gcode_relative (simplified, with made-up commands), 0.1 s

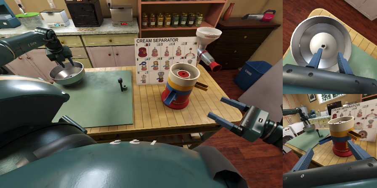R 443 -93 196, 31 93 -17, 95 -32 0, 99. L 371 752 146, 19 28 -94, 83 -56 0, 44. Base. Head 31 48. Camera 97 40 527, 58 34 -74, 51 -86 0

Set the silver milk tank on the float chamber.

T2 G91 G1 X-3.1 Y9.4 Z-1.9 A-0.1 B-0.2 C1.5 S43.9
